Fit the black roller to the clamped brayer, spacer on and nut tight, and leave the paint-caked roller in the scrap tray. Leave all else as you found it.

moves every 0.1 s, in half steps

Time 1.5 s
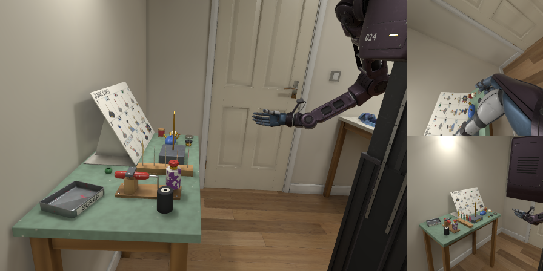C517 R564552508402483487481538591080t513490603i518589604m503590605r489590602l476588586e657508477

R499500498
E510501
E535503
E567506
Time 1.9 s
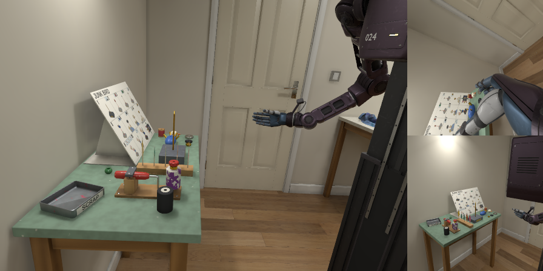C517 R564552508402483487481538590080t513490603i518589604m503590605r489590602l476588586e657508477

E592508
E597508
E580507
hold
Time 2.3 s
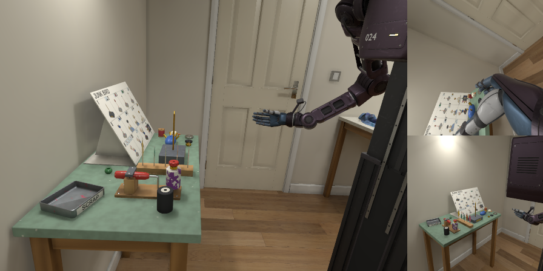C517 R564552508402483487481538590080t513490603i518589604m503590605r489590602l476588586e657508477

hold
hold
hold
hold
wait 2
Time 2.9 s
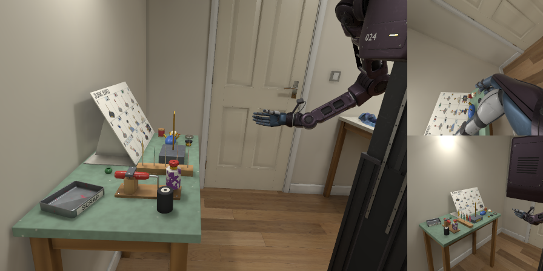C517 R564552508402483487481538590080t513490603i518589604m503590605r489590602l476588586e657508477

B502501498
B512503489
B527507475
B542510461
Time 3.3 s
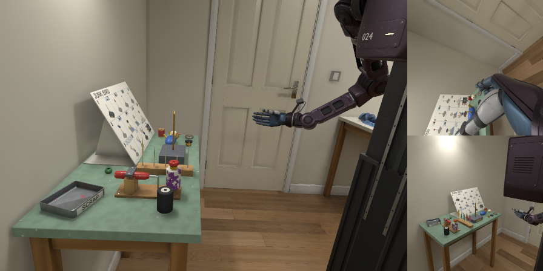C517 R564552508402482492485538591080t513490603i518589604m503590605r489590602l476588586e655508474

B553513451
B558513447
B557513447
B551512453
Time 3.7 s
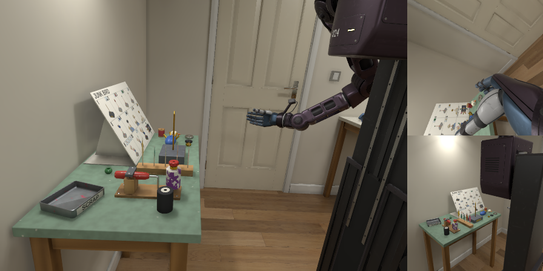C517 R555552508402483506499538592080t513490603i518589604m503590605r489590602l476588586e643508462

B539510464
R504498500 B524506477
hold
R506498499
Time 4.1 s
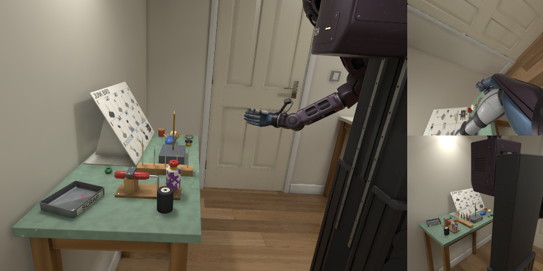C517 R552552509402483512504538592080t513490603i518589604m503590605r489590602l476588586e636508456

hold
hold
hold
hold
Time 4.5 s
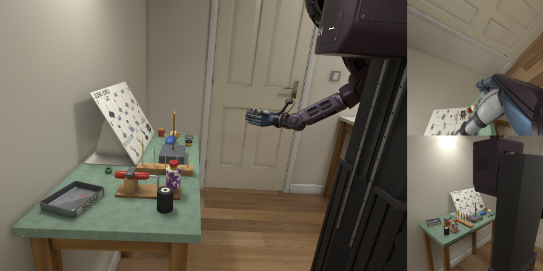C517 R553552509402483511504538592080t513490603i518589604m503590605r489590602l476588586e636508456

hold
hold
hold
Rm500497500
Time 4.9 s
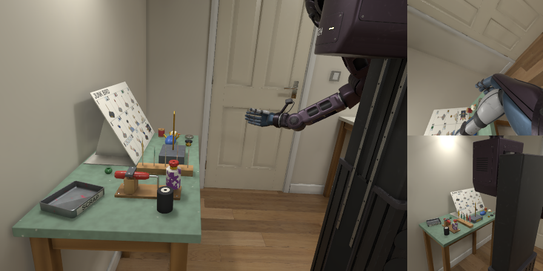C517 R553552509402482511504538592080t513490603i518589604m503590605r489590602l476588586e636508456

Ri498500500m500480498r500487501l500496502
Ri496500500m501457483r500463494l502476506
Ri496500500m502453463r502448471l505451493
Ri497500500m501471463r502460456l506451469
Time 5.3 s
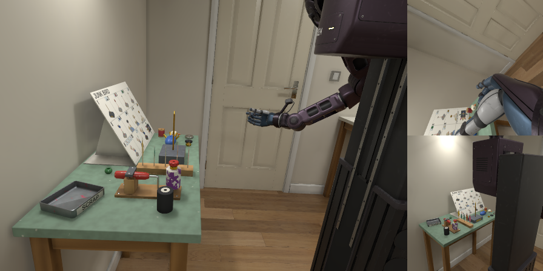C517 R553552509402483511504538592063t513490603i514589604m504541579r490542585l479548587e636508456

Rm501490478r502483464l504472462
Rm500498493r501497484l501494472
Rm500499496l500500491
R496498498t500503501i500497501r500500496l500500495
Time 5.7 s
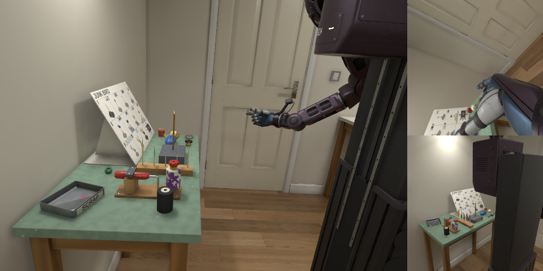C517 R553552509402483511504538592060t513489603i513589604m505537564r492534559l482532553e636508456

R484494500502498498500t500509500i500490499r500500496
R464486504506496495500t500511496i500489496
R434474507511490493500t500512492i500487488
R409462510515486488500t500512487i500489488
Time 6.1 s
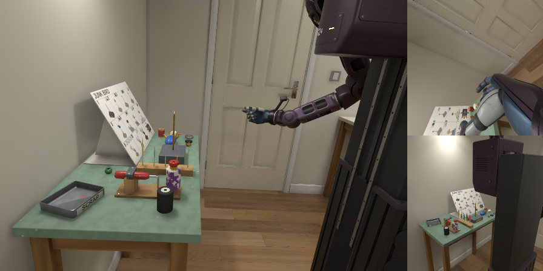C517 R545549510401485507501534594038t513504599i513572597m505537563r492534556l482532550e634510457

R390452508519482486500t500512490i500490492
R384444505520482484500t500507498i500495500m500500499r500500499
R383440501522480483500t500498500i500500499r500500499
R383438497524480483500t500502499i500499499r499500500
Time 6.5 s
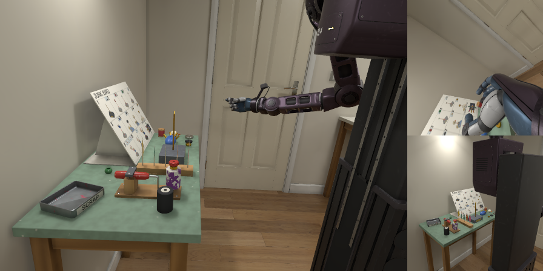C517 R524539510400495493492522597028t513510593i513566592m505537562r492534555l482532550e625517457

R384438491526478481500t500503497r500500501
R384436485526476481500
R389436476528476479500
R392438472528474479500
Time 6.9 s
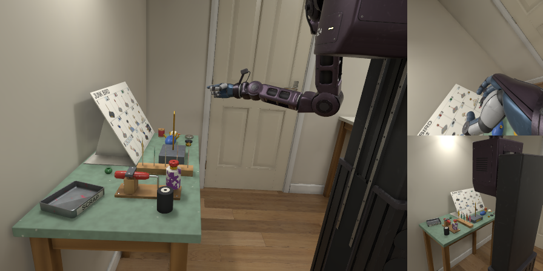C517 R503528507403510478479506598024t513514591i513565592m505537562r492534556l482532550e607527455

R400442465528474477500
R407446460530474477500
R417452457530474479500e437496549
R422458452530474479500
